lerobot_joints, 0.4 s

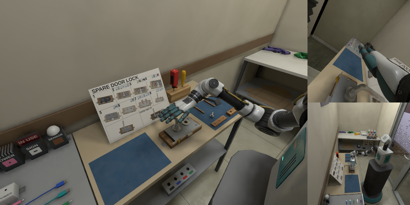R joints 10 38 116 95 -76 -50, 422 -167 929, 12 45 -88, 23 85 47, 30, tips 56 104 74, 27 144 97, 5 153 102, -17 144 98, -39 120 88. Torso joints 338. Base. Camera 175 288 1452, 52 -60 -61, -77 -64 -3
{"j1.pos": 9.8, "j2.pos": 37.6, "j3.pos": 116.4, "j4.pos": 94.7, "j5.pos": -76.3, "j6.pos": -49.9, "grip.pos": 31, "thumb_x.pos": 55.7, "thumb_y.pos": 103.7, "thumb_z.pos": 74.3, "index_x.pos": 26.6, "index_y.pos": 143.7, "index_z.pos": 96.6, "middle_x.pos": 4.7, "middle_y.pos": 153.1, "middle_z.pos": 102.4, "ring_x.pos": -17.4, "ring_y.pos": 144.5, "ring_z.pos": 97.7, "little_x.pos": -39.0, "little_y.pos": 120.4, "little_z.pos": 88.4, "t1.pos": 337.8, "forward.pos": 0.0, "left.pos": 0.0, "turn_left.pos": 0.0}

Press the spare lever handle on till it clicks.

{"j1.pos": 7.4, "j2.pos": 32.1, "j3.pos": 110.1, "j4.pos": 90.9, "j5.pos": -77.6, "j6.pos": -58.3, "grip.pos": 31, "thumb_x.pos": 55.7, "thumb_y.pos": 103.4, "thumb_z.pos": 74.5, "index_x.pos": 27.0, "index_y.pos": 143.0, "index_z.pos": 97.2, "middle_x.pos": 4.7, "middle_y.pos": 153.1, "middle_z.pos": 102.3, "ring_x.pos": -18.1, "ring_y.pos": 144.1, "ring_z.pos": 97.7, "little_x.pos": -39.5, "little_y.pos": 122.6, "little_z.pos": 85.2, "t1.pos": 337.8, "forward.pos": -0.1, "left.pos": 0.0, "turn_left.pos": 0.0}
